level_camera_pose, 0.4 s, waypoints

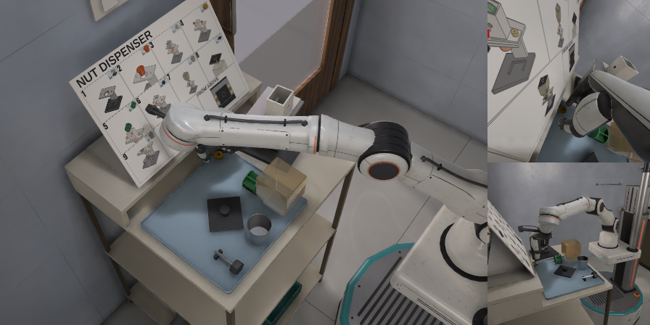R -79 1082 832, -8 99 7, 64 0 77, 19, tips 21 38 177, 21 95 178, 9 62 106, -14 57 94, -30 56 85. Camera 1138, 0 81 59, 100 0 0
R480771458492599507564500577019t500500500i500500500m500500500r500500500l500500500

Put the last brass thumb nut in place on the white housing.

R481772459492599507564500577012t500507499i500495499m500500499r500500499l500501500
